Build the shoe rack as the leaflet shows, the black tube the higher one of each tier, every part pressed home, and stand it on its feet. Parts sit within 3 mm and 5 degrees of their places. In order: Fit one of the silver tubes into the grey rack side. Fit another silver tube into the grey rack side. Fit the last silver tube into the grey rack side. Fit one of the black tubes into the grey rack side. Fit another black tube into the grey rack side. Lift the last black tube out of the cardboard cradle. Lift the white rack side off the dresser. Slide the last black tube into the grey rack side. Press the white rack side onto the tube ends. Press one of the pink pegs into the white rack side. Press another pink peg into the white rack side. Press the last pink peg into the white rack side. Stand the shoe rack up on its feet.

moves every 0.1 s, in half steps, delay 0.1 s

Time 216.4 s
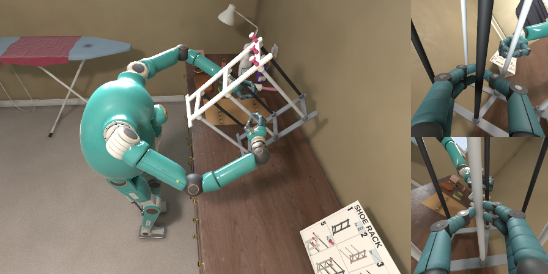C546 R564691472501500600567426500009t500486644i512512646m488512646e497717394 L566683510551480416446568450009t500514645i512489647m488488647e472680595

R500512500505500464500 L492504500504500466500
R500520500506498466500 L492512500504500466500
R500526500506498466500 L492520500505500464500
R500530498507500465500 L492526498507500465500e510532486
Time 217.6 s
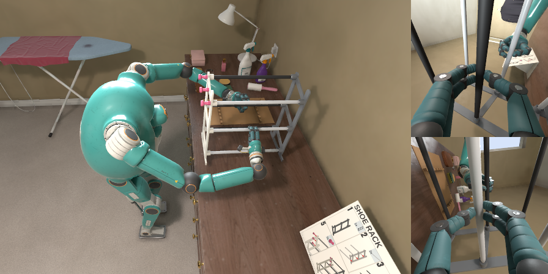C546 R565713472497491600503400491009t500486644i512512646m488512646e493726403 L561702509529459413504591458009t500514645i512489646m488488646e478703585

R500522500 L498518500
R498516500 L498516500
R498514500 L500514500
R498512500 L500512500e503498497
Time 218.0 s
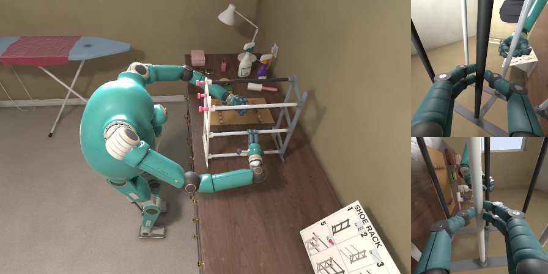C546 R565717472498491600501400491009t500486644i512512646m488512646e493727404 L561706509528459413506591459009t500514645i512489646m488488646e478705583

R498508500 L498508500e505492497
R499506498t500535477m500470482 L498506500e505492497
hold
L500500500
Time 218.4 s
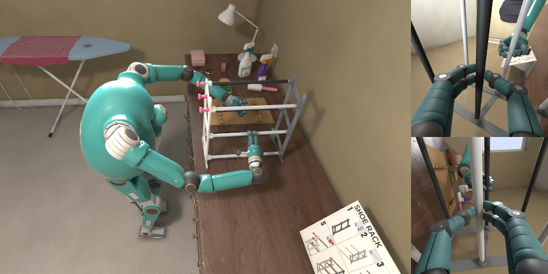C546 R565719472497491600501400491009t500486644i512512646m488512646e493727405 L561708509528459413506591458009t500514645i512489646m488488646e479704582

hold
hold
R500498500500500500500
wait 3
R500500500t500523489i500480491m500481491 L500500500t500475487i500520490m500521490
Rt500504499i500496499m500496499 Lt500496499i500504499m500504499
Rt500499500i500501500m500501500 Lt500501500i500499500m500499500
Rt500498500i500502500m500502500 Lt500502500i500498500m500498500
Rt500497499i500503499m500503499 Lt500503499i500497499m500497499
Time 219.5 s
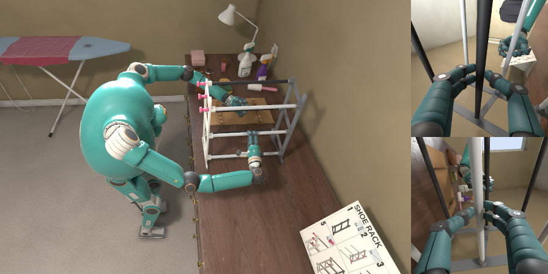C546 R565719472498491600501400491013t500484645i512514647m488514646e493727405 L561708509528458413506591458013t500517646i512486647m488486647e479704582

Rt500494500i500508500m500507500 Lt500506499i500493499m500493499
Rt500485500i500516499m500516500 Lt500515500i500484500m500484500
Rt500488501i500513500m500513501 Lt500512500i500486500m500487500
Rt500493501i500508500 Li500491500
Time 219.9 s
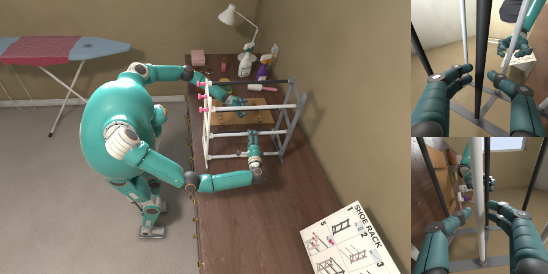C546 R565719472497491600501400491037t500472645i512526647m488526646e493727405 L561708509528459413505591458037t500528645i512474647m488474647e479704582

Rt500498501 Lt500502500m500497500
R499500494 L499502504
R500502484 L494506515
R501504469 L489510526
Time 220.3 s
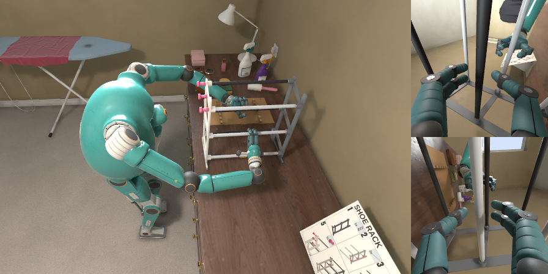C546 R565719470497491600501400491042t500470646i512529647m488529647e493727404 L560709511528458413505591458042t500530645i512471646m488471647e479704583

R501502453 L486510540
R502498441 L483508553
R503492431 L478502567
R503488427 L477496570
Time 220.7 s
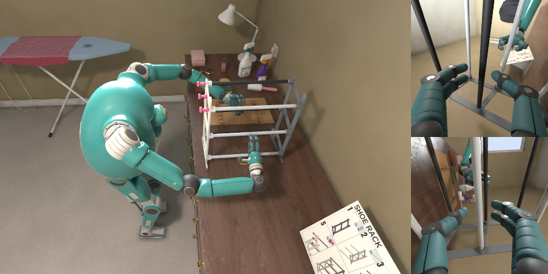C546 R566719458498491600501400491042t500470646i512529647m488529647e492726398 L557711522528459413505591458042t500530645i512471646m488471647e474704588

R503488431 L478494567
R502490441 L480496557
R503492453 L485496544
R502494467 L491498529
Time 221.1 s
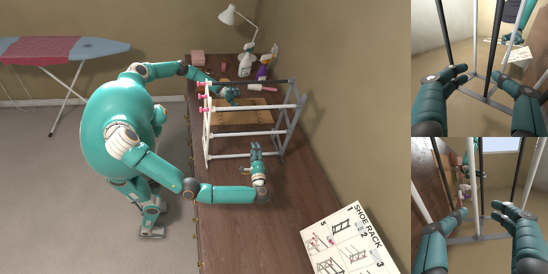C546 R566717445498491600501400491042t500470646i512529647m488529647e493722393 L553710534528459413505591458042t500530645i512471646m488471647e470702594

L497500514
R501500496 L497500503
hold
hold
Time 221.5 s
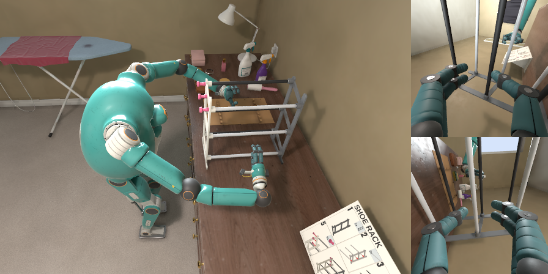C546 R566717443498491600501400491042t500470646i512529647m488529647e493721392 L552710536528459413505591458042t500530645i512471646m488471647e469701595

hold
hold
hold
hold
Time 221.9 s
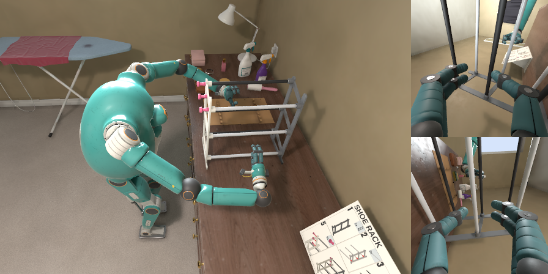C546 R566717443497491600501400491042t500470646i512529647m488529647e493721392 L552710536528459413505591458042t500530645i512471646m488471647e469701595

hold
hold
hold
hold
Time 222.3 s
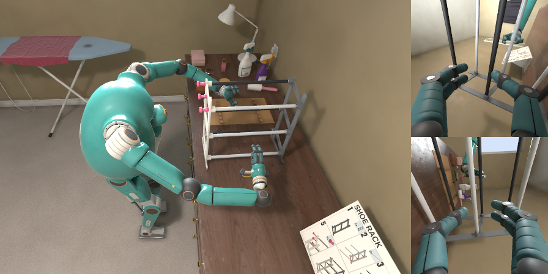C546 R566717443497491600501400491042t500470646i512529647m488529647e493721392 L552710536528459413505591458042t500530645i512471646m488471647e469701595

done
